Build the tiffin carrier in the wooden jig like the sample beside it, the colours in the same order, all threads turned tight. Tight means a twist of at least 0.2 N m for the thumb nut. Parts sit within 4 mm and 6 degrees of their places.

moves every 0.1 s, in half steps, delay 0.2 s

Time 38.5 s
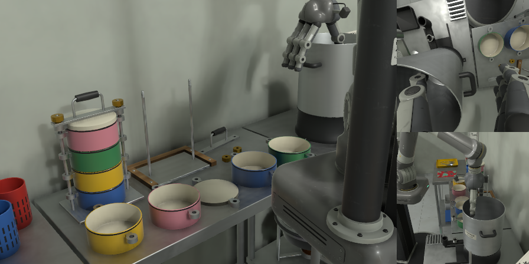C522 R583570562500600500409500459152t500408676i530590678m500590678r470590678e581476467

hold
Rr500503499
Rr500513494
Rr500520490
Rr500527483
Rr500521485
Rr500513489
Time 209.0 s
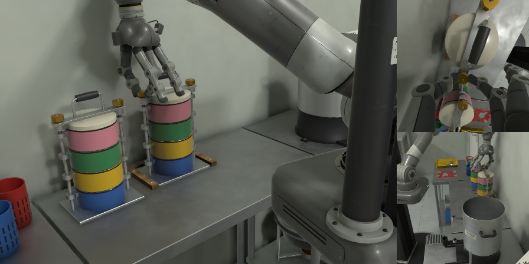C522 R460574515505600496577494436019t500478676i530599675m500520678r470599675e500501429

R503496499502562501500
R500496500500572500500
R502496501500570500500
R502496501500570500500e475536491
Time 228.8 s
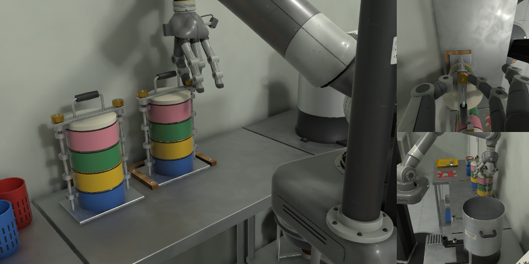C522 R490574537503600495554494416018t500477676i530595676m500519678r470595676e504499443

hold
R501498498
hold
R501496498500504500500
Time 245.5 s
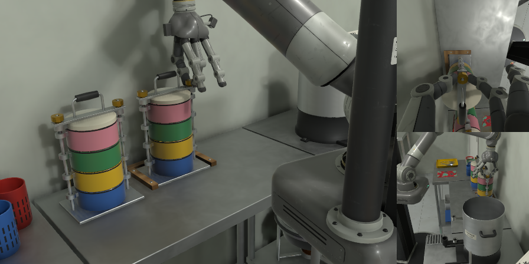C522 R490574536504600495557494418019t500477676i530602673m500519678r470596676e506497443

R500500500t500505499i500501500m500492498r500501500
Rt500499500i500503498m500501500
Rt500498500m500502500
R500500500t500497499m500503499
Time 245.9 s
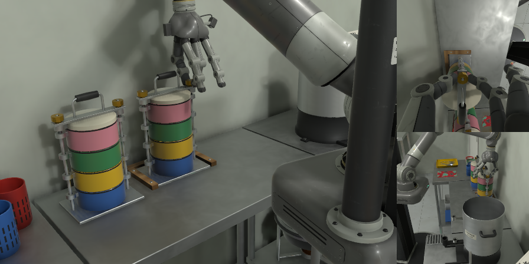C522 R490574537504600495557494418020t500477676i530600674m500520678r470596676e506497443

R500494500t500496500i500501500m500503500
R502488501t500488500i500511494m500512500r500514492
R503472499502500501500t500481500i500515491m500519500r500517490
R505454498t500475500i500516489m500525500r500516490
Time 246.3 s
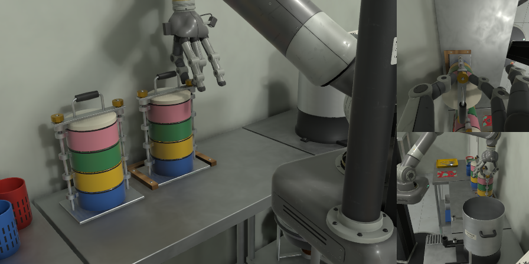C522 R490573537504600495556494418028t500473676i530602673m500524678r470597676e506497443

R518434496502500501500t500477500i500513490m500523500r500516489
R534424495502500501500i500509493r500512491
R561440492504500502500r500508493
R584464490i500502498r500504497
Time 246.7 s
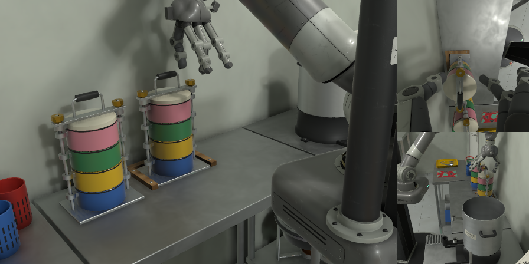C522 R493562536503600497556496417080t500448676i530620661m500551679r470619662e509493442

R594480489501500503500i500501499e539466478
R597486488e539468478
R589488486502500501500i500504497e543470479
R580490490i500503497e539474482
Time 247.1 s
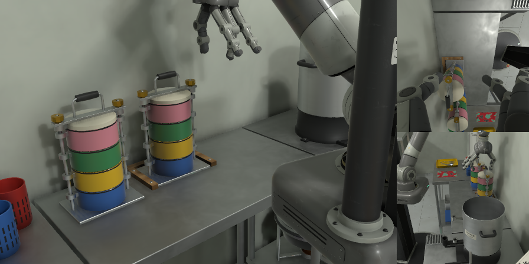C522 R511554534501600499556499417089t500443676i530622659m500555678r470624657e519485437

R563492492
R541494495501500498500
R520498497
hold
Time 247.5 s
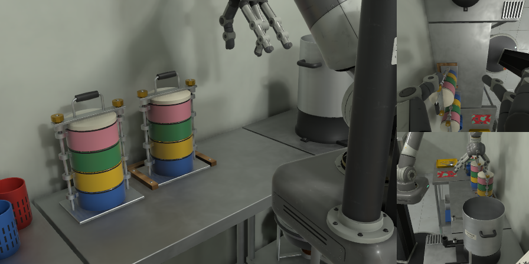C522 R527552532500600500556500417090t500442676i530625657m500555678r470624657e528478433

hold
hold
hold
hold
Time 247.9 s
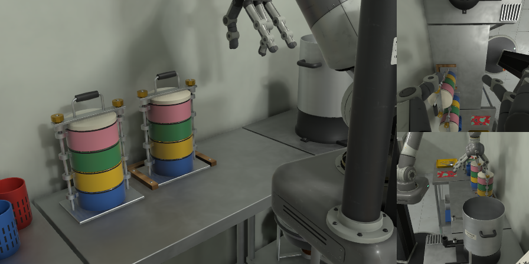C522 R529552531500600500557500418090t500442676i530625656m500555678r470624657e528478433

hold
hold
hold
hold
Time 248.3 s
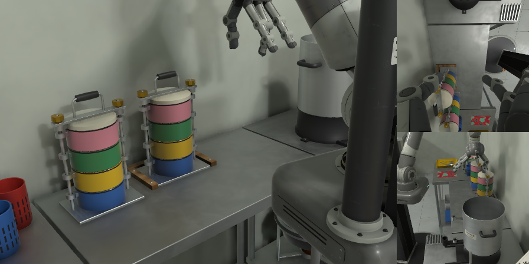C522 R529552531501600500556500417090t500442676i530625656m500555678r470624657e528478433

hold
hold
hold
hold
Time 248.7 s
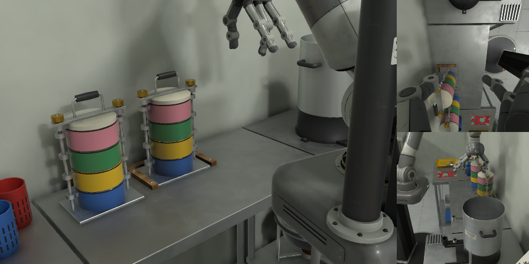C522 R529552531501600500556500417090t500442676i530625656m500555678r470624657e528478433

done
